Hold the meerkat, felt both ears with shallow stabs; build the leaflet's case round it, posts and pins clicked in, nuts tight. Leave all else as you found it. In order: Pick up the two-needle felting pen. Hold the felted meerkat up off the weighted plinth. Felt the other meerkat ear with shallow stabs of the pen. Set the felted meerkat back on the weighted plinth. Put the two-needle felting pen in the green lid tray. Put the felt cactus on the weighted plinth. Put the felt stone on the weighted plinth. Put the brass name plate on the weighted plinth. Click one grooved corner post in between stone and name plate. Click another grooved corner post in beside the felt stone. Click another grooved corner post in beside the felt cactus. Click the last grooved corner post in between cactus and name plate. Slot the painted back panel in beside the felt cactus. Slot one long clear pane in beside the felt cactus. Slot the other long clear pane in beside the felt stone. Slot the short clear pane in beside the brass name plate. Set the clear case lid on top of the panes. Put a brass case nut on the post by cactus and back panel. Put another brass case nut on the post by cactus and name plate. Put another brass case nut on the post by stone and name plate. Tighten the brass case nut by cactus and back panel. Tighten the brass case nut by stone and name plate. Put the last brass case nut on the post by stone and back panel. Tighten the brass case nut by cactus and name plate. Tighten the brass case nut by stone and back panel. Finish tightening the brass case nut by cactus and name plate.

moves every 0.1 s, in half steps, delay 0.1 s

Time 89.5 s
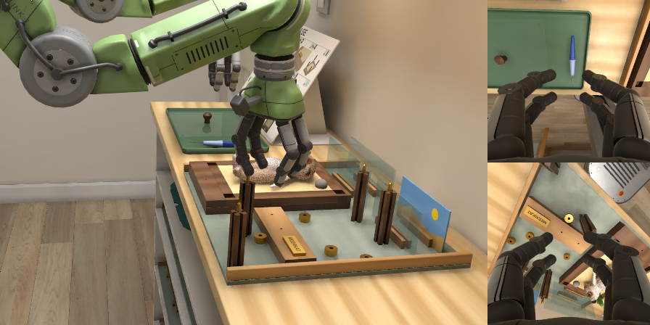C520 R515582461505600507421500561052t518466650i518534650m482534650r482467650e440543440 L491576582499600500524500403034t518525647i518475647m482475646r482525647e426528544

Rt500473495m500526495r500474495
hold
hold
hold
Rt500501500 L499500496
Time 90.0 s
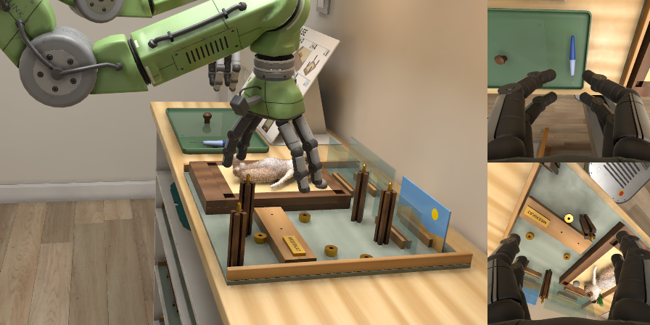C520 R515582461505600507421500561126t518426647i518573647m482573647r482427647e440543440 L491576582499600500524500403034t518525647i518475647m482475646r482525647e426528544

R499500496t500512500i500495499m500494500r500506500 L503500483t500506500i500494500m500494500r500506500
R499500496500498500500t500513500i500489499m500489500r500512500 L510502464501500497500t500511500i500489500m500488500r500512500e492498488
R501500494500496500500t500511500i500490500m500489500r500511500 L518506442501500494500t500515500i500484500m500484500r500516500e488502482
R501500494500496500500t500507500i500489500m500490500r500510500 L526506424503500491500t500514500i500485500m500485500r500515500e485512479
R501502494500496500500t500506500i500489500m500490500r500511500 L529510408504500488500
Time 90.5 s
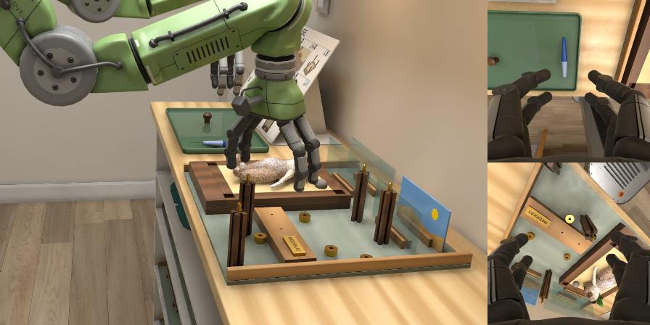C520 R516582460505600507420500560109t518438647i518563647m482563647r482437647e440542440 L494576574501600500524500403055t518536647i518465647m482465647r482535647e425529542

R502500496500496500500t500505500i500489500m500490500r500511500 L534510397503500486500
R502500496500496500500t500505500i500489500m500490500r500511500 L536512393503500483500
R501502497498496501500t500506500i500489498m500490499r500511498 L536512393502500482500
R501500497500496500500t500507500i500489493m500489495r500511493 L534512394502500482500
R502500496499496498500t500508500i500488488m500489490r500512488 L535510396503500483500
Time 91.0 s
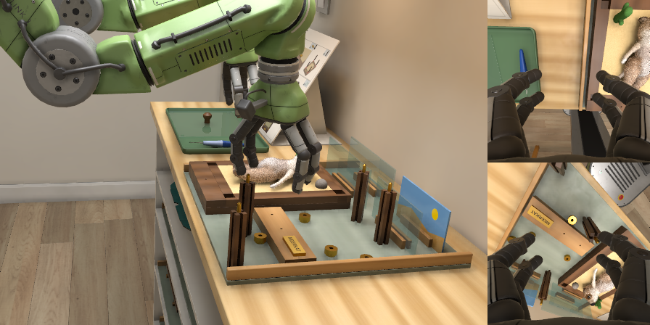C520 R517583459504600507417500556080t518449647i518544646m482546646r482456646e442542441 L505580544516599505524501403073t518545647i518455647m482455647r482545647e420536535

R501500494499496498500t500508497i500488486m500487485r500512486 L535510396501500484500
R499500496500496500500t500508493i500489490m500489488r500511490 L535512396501500484500
R499500496500496500500t500508490i500490495m500490493r500510495 L530510409501500487500
R504502495500492500500t500511487i500496499m500492498r500507499 L525508427500502490500
R513508484497472502500t500511491i500495500m500495500 L517510450
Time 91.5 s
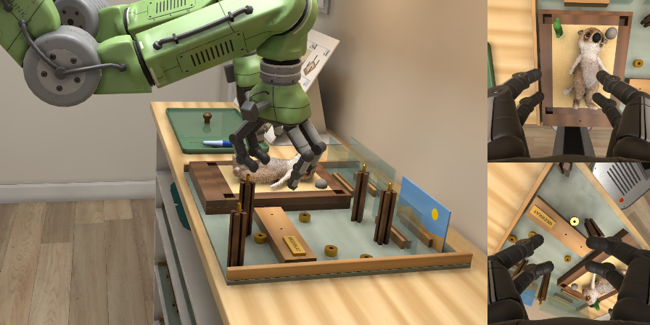C520 R517583458504600507415500553050t518461640i518528631m482529631r482473631e442542441 L514583519527596508524501403074t518545647i518455647m482455647r482545647e424539532

R521516471495452503500t500508495i500497500m500497500 L508510473
R527522465494438502500t500507498 L502506489499500498500
R525526466493430500500t500497502i500496499m500496499r500504499e523486499 Le500504500
R521530471493432500500t500505497i500489495m500489495r500511495 L498498501
R514538478494442499500t500502499i500499500m500499500r500501500
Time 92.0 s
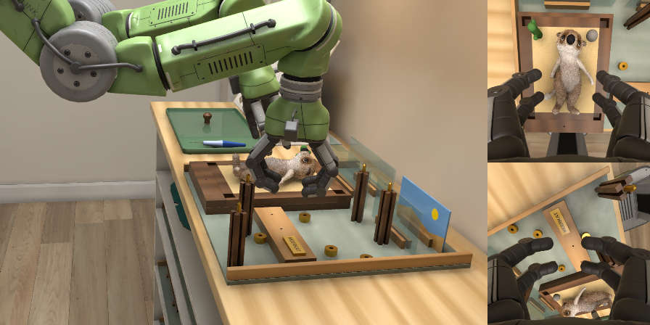C520 R524589450499600503400499503033t518472632i518521630m482522630r482479630e449539441 L517585511530595508524500403074t518545647i518455647m482455647r482545647e426540530

R508540487496460498500t500504499i500504501m500503501r500496501
R502536496498476497500i500506503m500506503
R500520500
R497506499499498498500
hold
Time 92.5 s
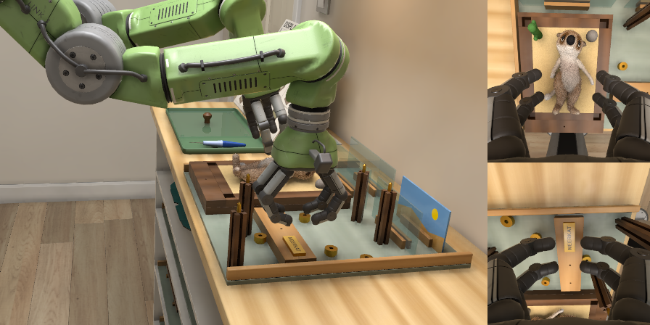C520 R526598447500600500403500476030t518477630i518522631m482523631r482477630e449541441 L517585512530595507524500403074t518545647i518455647m482455647r482545647e426540530

hold
hold
R498498501
hold
R498498504
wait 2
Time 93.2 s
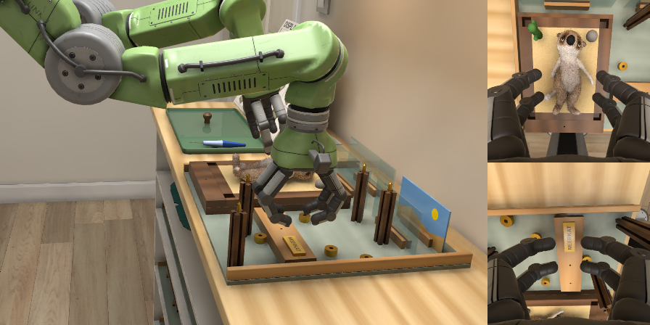C520 R526598447500600500403500476030t518477630i518523631m482523631r482477630e449541441 L517585512530595507524500403074t518545647i518455647m482455647r482545647e426540530

hold
R497514499 L498518501
R497530499 L497538502
R496540501 L497548502
R497544502 L498552501
R498538501500500500500 L497546502
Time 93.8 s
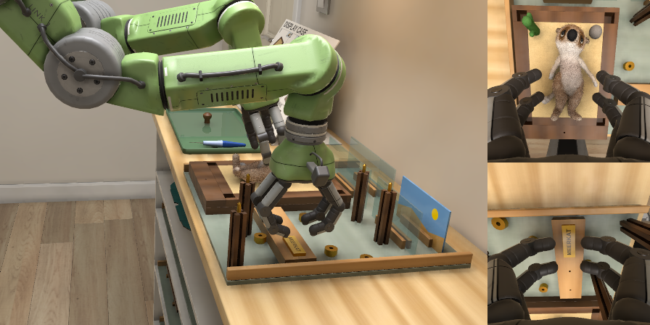C520 R526603447500600500403500476030t518477630i518523631m482523631r482477630e449543441 L517592512530595507524500403074t518545647i518455647m482455647r482545647e426542530

R497528499 L496536501
R497514499 L497518499
L497504499
hold
Rr500500501
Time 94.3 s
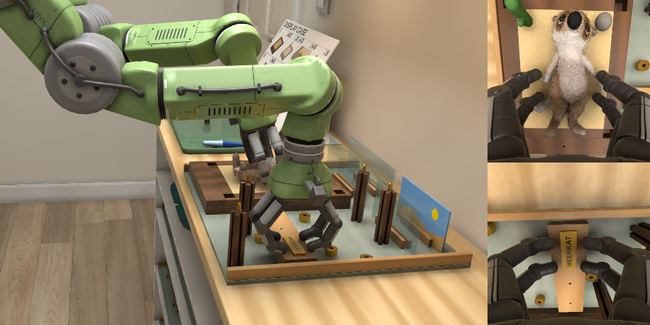C520 R526609447500600500403500476030t518477630i518523630m482523630r482477630e449544441 L517600512530595507524500403074t518545647i518455647m482455647r482545647e425544530

hold
hold
Ri500501501 Lt500495500i500505500m500506500r500495500
Rt500500501 Lt500489500i500511500m500511500r500490500
Lt500488500i500512500m500512500r500489500
R496504501m500500501 Lt500488500i500512500m500512500r500488500
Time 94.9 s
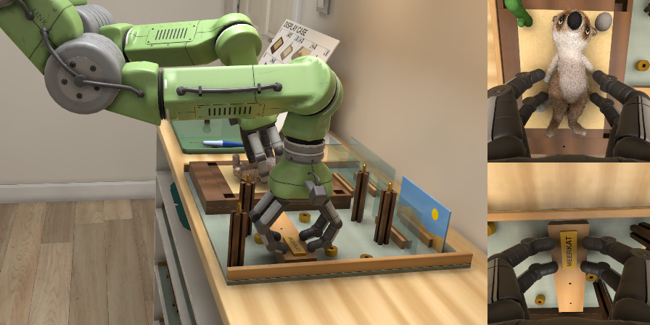C520 R526609447500600500403500476030t518477631i518523630m482523630r482477630e449544441 L517600512530595507524500403059t518537647i518462647m482462647r482538647e425544530

Rr500499501 Lt500488500i500512500m500512500r500488500
Lt500498499i500503499m500504499r500495499
Lt500494498i500508498m500513497r500487497
Lt500489497i500514496m500521495r500480495
Lt500487496i500516495m500524494r500478494
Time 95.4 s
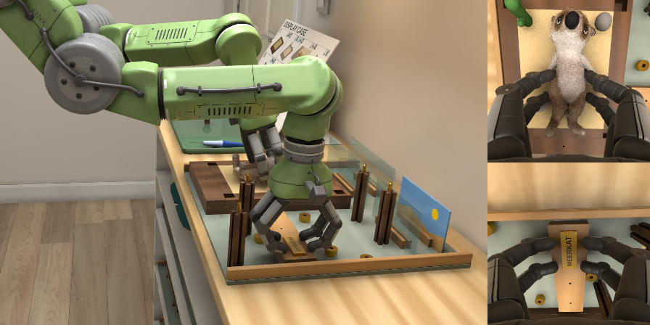C520 R526609447500600500403500476030t518477631i518523630m482523630r482477630e449544441 L517600512530595507524500403036t518527646i518475646m482466647r482532647e425544530

Lt500489497i500514496
L500498500t500489497r500481495
Rr500498501 L500494500500498500500
L504492499500496500500
L512494499500494500500i500513496r500482495
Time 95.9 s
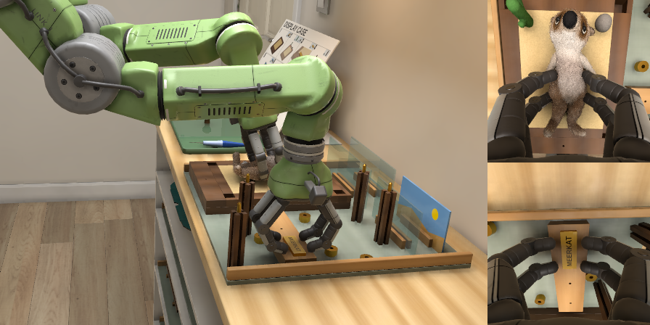C520 R526609447500600500403500476030t518477631i518523630m482523630r482477630e449544441 L517599512530595508525500403030t518523646i518478645m482470647r482528646e425544530

Rm500500501 L515498497500492500500r500482495
L515500497500492500500
L509502499500494500500
L503504501m500520495r500482495
Lt500490497
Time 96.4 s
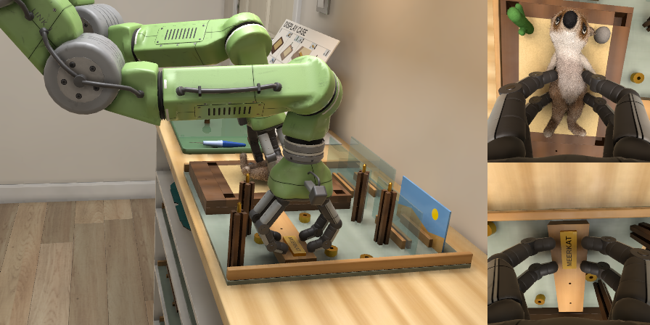C520 R526609447500600500403500476030t518477631i518523630m482523630r482477630e449544441 L521599512529595509531500405029t518523646i518478645m482470646r482528646e429543529

Rm500501502r500498502 L498502501m500520495
hold
Lr500482495
hold
Rt500505499i500495500m500495500r500505500 Lt500492498i500510498m500517496r500484496
Rt500505500 Lt500502500i500499500m500506499r500495499
Ri500495500m500495500r500505500 Lt500513501i500487501m500494500r500508500
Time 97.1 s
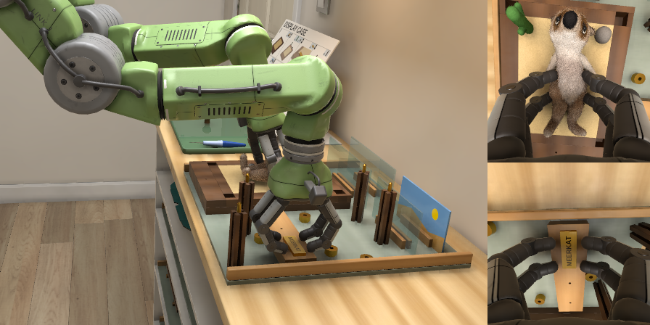C520 R526609447500600500403500476025t518480631i518521631m482521631r482479631e449544441 L521600512529595509531500405030t519523646i518478645m482470647r482528646e429543529

Rt500503500i500495500m500495500r500505500 Lt500516501i500483501m500490500r500512500
Ri500495500m500495500r500505500 Lt500513500i500484501m500491499r500511500
Rt500502500i500495500m500495500r500505500 Lt500506500i500492501r500507500
Rt500500499i500497499m500497499r500503499 Li500497500m500498500r500502500
Rt500505496i500490494m500490494r500511494
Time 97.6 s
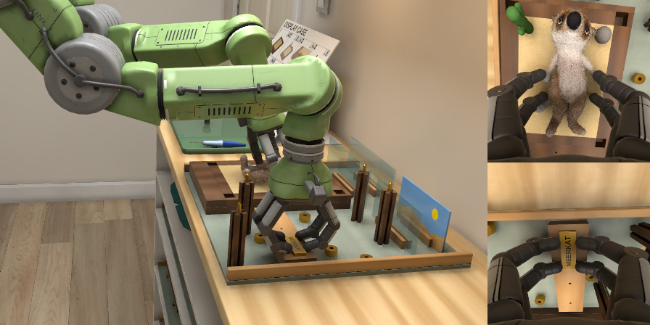C520 R526609447500600500403500476017t518483631i518516631m482516631r482484631e449544441 L521600512529595509531500405064t519540647i518460647m482459646r482541647e429543529

Rt500510493i500483489m500483489r500518489 Lr500499500
Rt500511494i500482489m500482489r500519489
R497492499 L497488499
R497476499 L497472499
R498452501 L498462501
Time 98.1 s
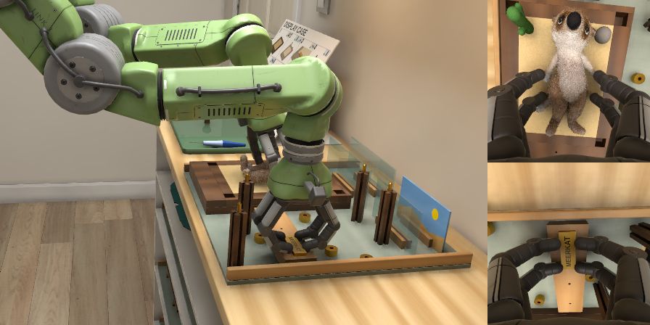C520 R526609447500600500403500476015t518484629i518514629m482515629r482484630e449544441 L521599512529595509530500405065t519541647i518460647m482460647r482540647e429543529

R495434506 L498464501
R487422516 L497472499
R480414531 L497480499
R468422549 L496486505
R455440569 L495488511
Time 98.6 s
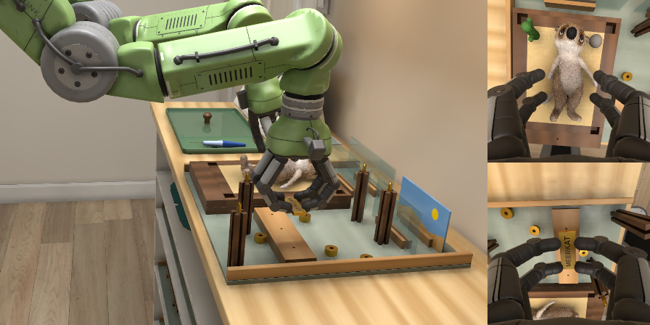C520 R523591451501600500403500476015t518484629i518514629m482515629r482484630e447540441 L521591511529595509530500405065t519541647i518460647m482460647r482540647e430541529

R445462586 L489490522498500501500
R439480595 L481490542499500503500
R437496599 L476488557499500506500
R435508600 L472486562497502507500
R437516599 L472486565497502507500
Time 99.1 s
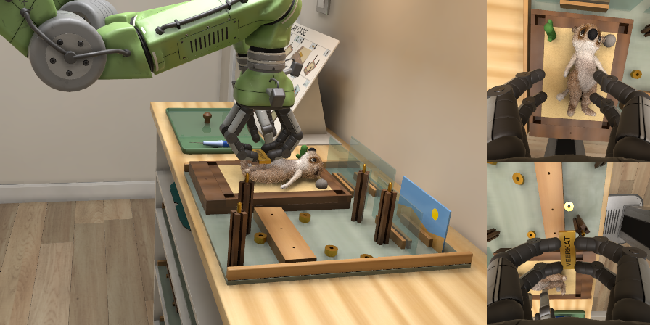C520 R509582474501600499403500476015t518484629i518514629m482515629r482484630e441538442 L517588520527596508530500405065t519541647i518460647m482460647r482540647e426541531

R437522596 L472486565498502508500
R438532593 L472486565500502510500
R440542589 L472486565498502511500
R450552575 L474486564498502511500
R466560553 L474486564498502511500
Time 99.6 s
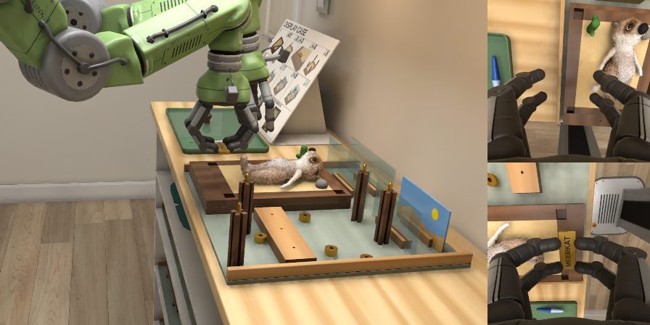C520 R492590499500600499403500476015t518484629i518514629m482515629r482484630e440543445 L510584538520598505528499404065t519541647i518460647m482460647r482540647e422539535

R479560529 L472486565498502511500
R489550512503500501500 L471486564500502510500
R497534502 L472486562500502510500
R499514498 L472486562498502511500
L474484564498502511500
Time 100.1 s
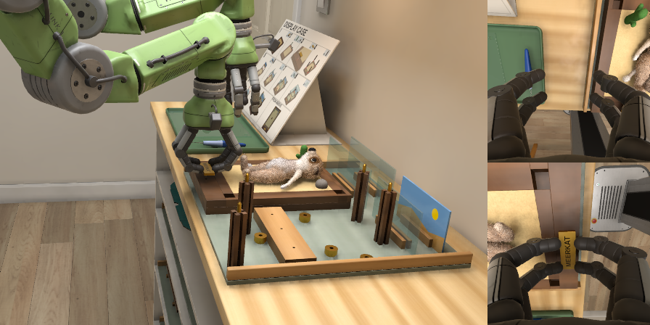C520 R488604507500600499403500476015t518484629i518514629m482515629r482484630e441547447 L502581556510599502526499403065t519541647i518460647m482460647r482540647e422535538

L472484565500502510500
L472486565500502507500
L471486564500500507500
L473486557500500507500
L479488548
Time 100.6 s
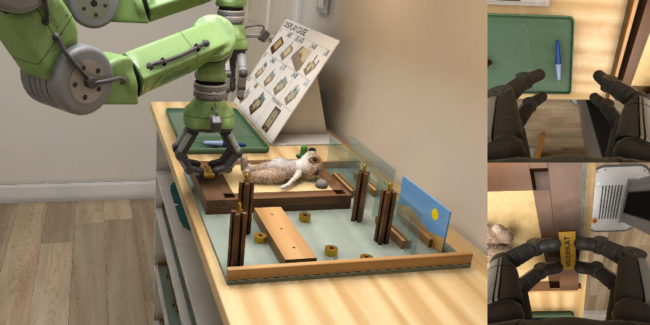C520 R488604507500600500403500476015t518484629i518514629m482515629r482484630e440547447 L494577574502600500524499403065t519541647i518460647m482460647r482540647e425530542

L485492532499500503500
L492496513
hold
Rm500482490r500520488
hold
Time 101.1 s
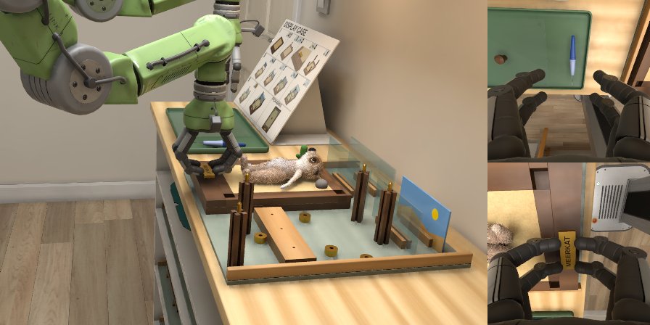C520 R488604507500600500403500476015t518484629i518514629m482515629r482484630e440547447 L491576582500600499524499403065t519541647i518460647m482460647r482540647e426528544

hold
hold
R498500497
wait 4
R498500501500502500500
hold
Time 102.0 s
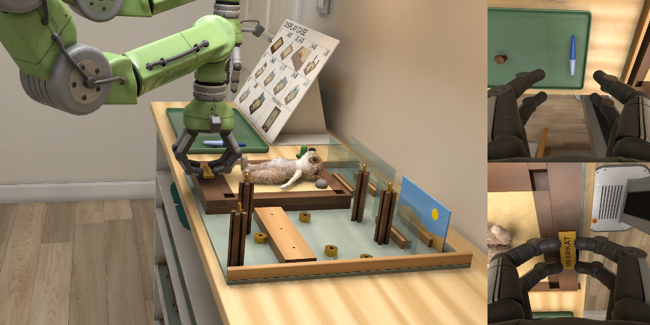C520 R487604507500600500403500476015t518484629i518514630m482515630r482484630e440548446 L491576582499600499524499403065t519541647i518460647m482460647r482540647e426528544

hold
R499500498
R499506498
R499510498
R497510499
R499510498
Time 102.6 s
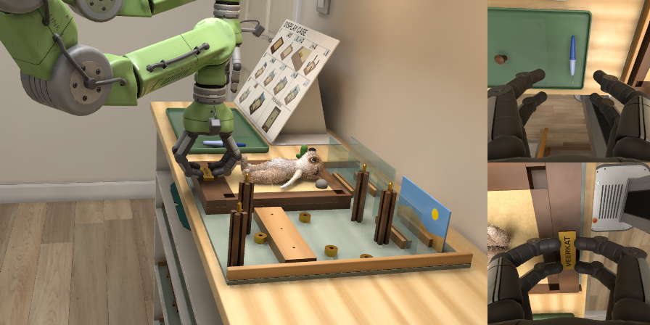C520 R487606507500600500403500477015t518484629i518514630m482515630r482484630e440548447 L491576582499600499524499403065t519541647i518460647m482460647r482540647e426528544

R499510498
R499508498
R497512499
R498516497
R498520497
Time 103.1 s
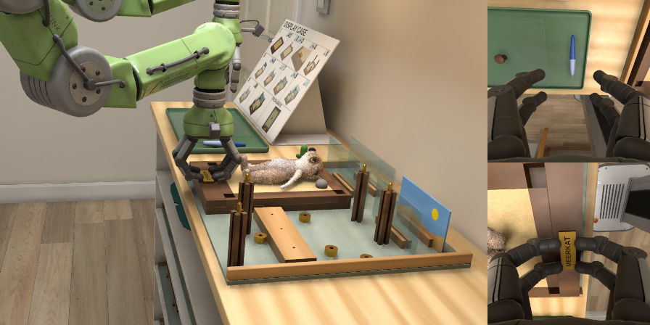C520 R488608508500600500403500477015t518484629i518515629m482515630r482484630e440548447 L491575582500600499524499403065t519541647i518460647m482460647r482540647e426528544

R498522497
R500500500
R499500498r500519490
hold
hold
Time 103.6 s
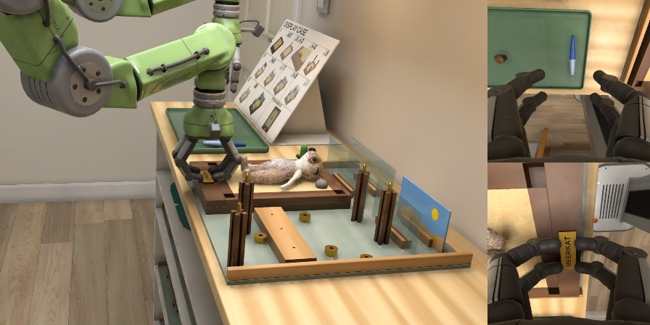C520 R488608508500600500403500477015t518484629i518515629m482515630r482484630e441548447 L491576582500600499524499403065t519541647i518460647m482460647r482540647e426528544

hold
hold
R498500497t500507496i500488493m500487493r500513493
R498498497t500502499i500497499m500497499r500504499
Rt500499500i500501500m500501500r500499500
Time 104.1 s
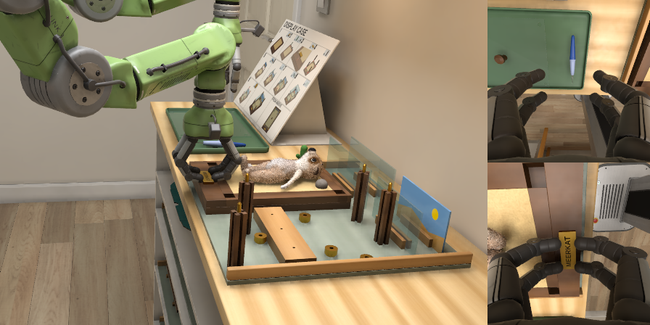C520 R488608508500600500403500477015t518484629i518515630m482515630r482484630e440548447 L491576582500600499524499403065t519541647i518460647m482460647r482540647e426528544

R498494497t500498500
R498480497t500498500i500502500m500502500r500498500
R499464496t500497500i500503500m500502500r500498500
R504458485t500497500i500505500m500505500r500496500
R511456470
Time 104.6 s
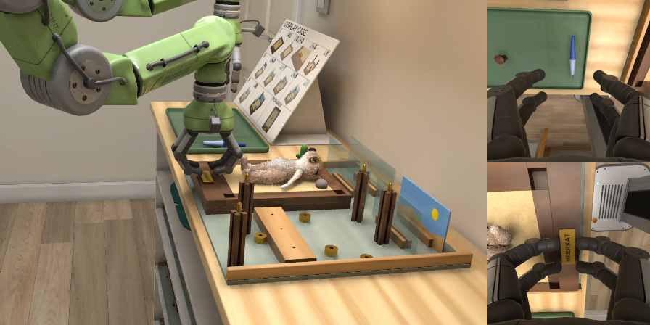C520 R488603507500600500403500477020t518481629i518517630m482517630r482482630e440547447 L491575582500600499524499403065t519541647i518460647m482460647r482540647e426528544

R521456452t500499501
R524458440t500499501i500502500
R522464446i500501501m500501501
R516476460
R509488477
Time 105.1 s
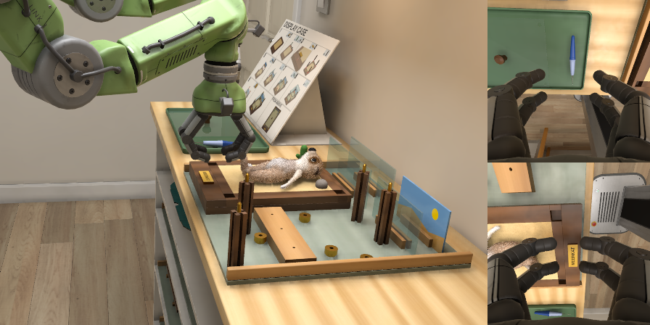C520 R493592495500600500403500477027t518478630i518521630m482521630r482479630e438544443 L491576582499600499524499403065t519541647i518460647m482460647r482540647e426528544

hold
hold
hold
hold
Rt500500501r500499501
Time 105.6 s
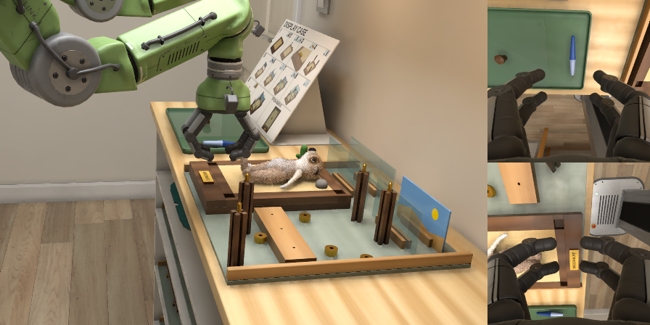C520 R494591492500600500403500477027t518478630i518522631m482522631r482479630e438543442 L491576582499600499524499403065t519541647i518460647m482460647r482540647e426528544

Rt500494507i500506506m500506506r500494507
Rt500483513i500522515m500522515r500478515
Rt500464516i500540516m500540516r500460516
Rt500457509i500543508m500543508r500457508
Rt500470502i500530501m500530501r500470501
Rt500484498m500514498
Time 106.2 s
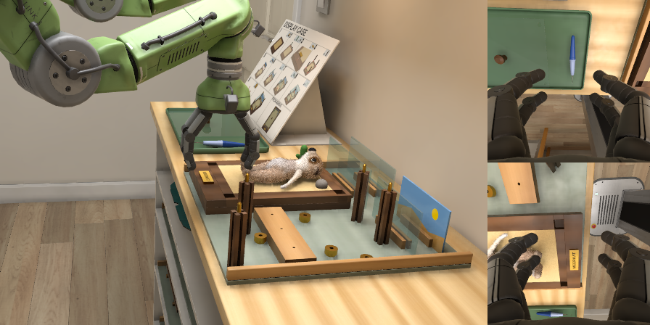C520 R494591492500600500403500477102t518442649i518560648m482560649r482440648e438543442 L491576582499600499524499403065t519541647i518460647m482460647r482540647e426528544

Rr500495499
hold
R499498498t500505500i500497500m500497500r500503500
R502494492500496500500t500512500i500492500m500492500r500509500
R504490485500492500500t500512500i500489500m500488500r500512500
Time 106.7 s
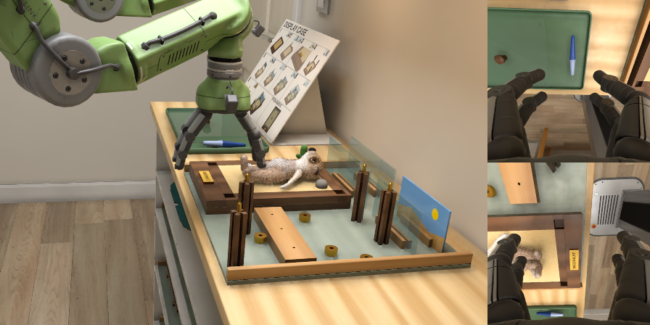C520 R494590492500600500403500476126t518430647i518572647m482572647r482429647e438543442 L491576582499600499524499403065t519541647i518460647m482460647r482540647e426528544

R504490481503492501500t500509499i500489499m500489499r500511499
R504490481503490501500t500506500i500490500m500489500r500511500
R506486477503484501500t500504500i500489500m500489500r500511500
R509484470503476501500t500504500i500488500m500488500r500512500
R509482467503474501500t500505500i500489500m500489500r500512500
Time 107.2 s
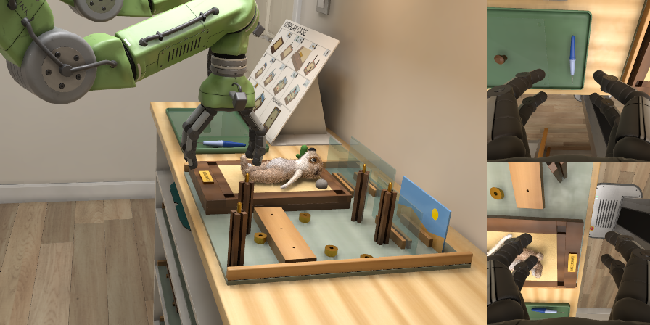C520 R496588488499600502406500467097t518443647i518556647m482555647r482445647e437542441 L491576582499600499524499403065t519541647i518460647m482460647r482540647e426528544

R509482467501474502500t500507500i500489500m500488500r500512500
R511480466501472502500t500508500i500489500m500488500r500512500
R511480466503470501500t500509500i500488500m500488500r500512500
R510480464504468502500t500509500i500488500m500488500r500512500
R510480464502468503500t500509500i500488500m500488500r500512500
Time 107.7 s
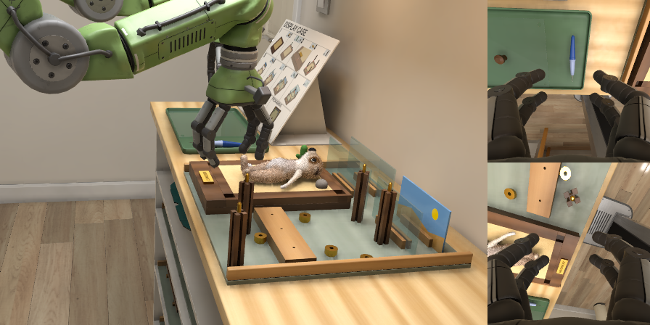C520 R499583479497600504418500443068t518454647i518538647m482537647r482464647e435538440 L491576582499600499524499403065t519541647i518460647m482460647r482540647e426528544

R509482467501474502500t500510500i500488500m500488500r500511500
R510484472501480502500t500512500i500494500m500494500r500505500
R508484473501482502500t500512500i500495500m500496500r500504500
R507486476501482502500t500506500
R505494482500488500500t500505498i500488497m500489497r500511497
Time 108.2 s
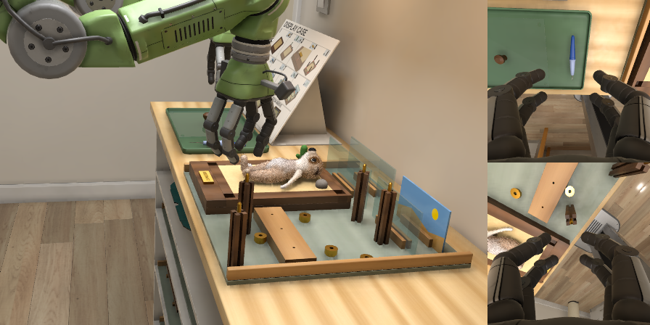C520 R502578470494600505434500425038t518471647i518525647m482523647r482476647e436533440 L491576582499600499524499403065t519541647i518460647m482460647r482540647e426528544

R500502490t500503500i500499500m500499500r500501500
R501504494500498500500t500504499i500495499m500496499r500504499
R501504494t500511498i500488496m500488496r500512496
Rt500499500i500502500m500502500r500498500
Rt500499501i500507502m500507502r500493502
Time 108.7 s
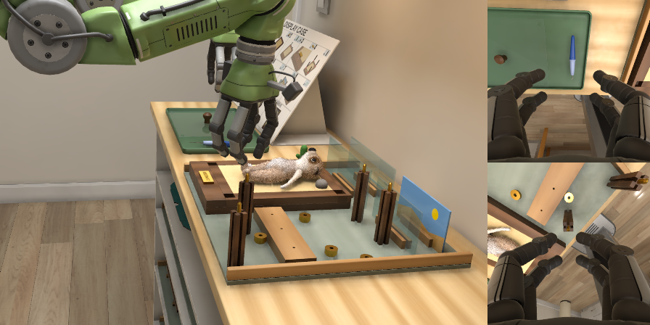C520 R503578468493600505438500421020t518479645i518515645m482515645r482485645e436532440 L491575582499600499524499403065t519541647i518460647m482460647r482540647e426528544

R497500499
hold
hold
hold
R498518501502498499500
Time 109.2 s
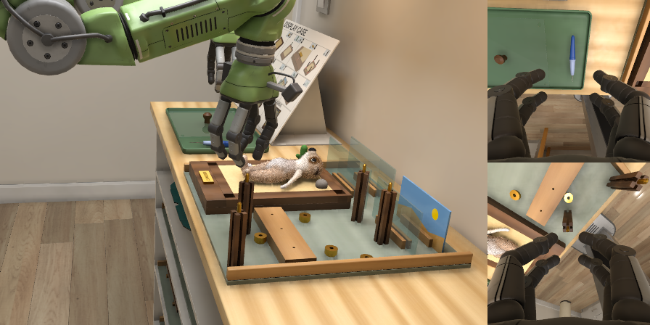C520 R503578467493600505438500421027t518478646i518522647m482522647r482478647e436532440 L491576582499600499524499403065t519541647i518460647m482460647r482540647e426528544

R497538502
R497548502500498500500
R497552499
R497546499
R497534499
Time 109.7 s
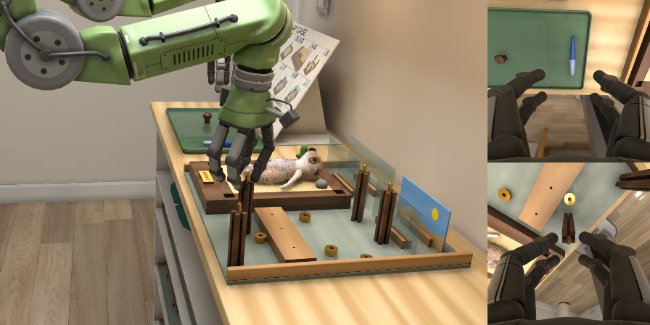C520 R503590468493600505440500420027t518478646i518522647m482522647r482478647e435537440 L491576582499600499524499403065t519541647i518460647m482460647r482540647e426528544

R497518499
hold
hold
Rt500502500i500496500m500497500r500503500
Rt500505500i500494500m500495500r500505500
Ri500494500m500495500r500505500
